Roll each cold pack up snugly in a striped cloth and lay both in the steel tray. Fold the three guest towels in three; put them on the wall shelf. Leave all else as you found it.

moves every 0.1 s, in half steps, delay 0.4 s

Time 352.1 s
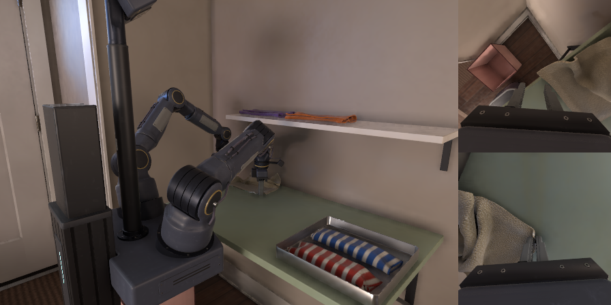C513 R534622571500600506496506400006e522541493 L490614605501600500600499493039e437513564

R512496468
R511498470
R510498474
R508498479
R505498487
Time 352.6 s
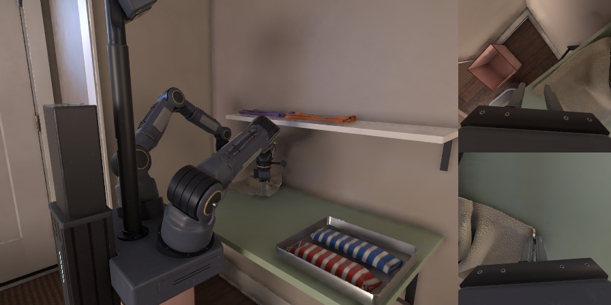C513 R537621565500600505497505400004e525536488 L490614605501600500600499493039e437513564

R500498494
hold
hold
L501498492500498500500
L503498482500494500500
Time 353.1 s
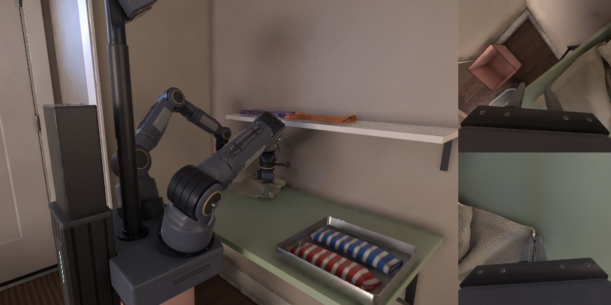C513 R539621559500600505496505400004e528533484 L490614605501600500600499493039e437513564

L504498467500490500500
L506500455501484498500
L508504450501480496500
L509506448501478496500
L508510456500478496500
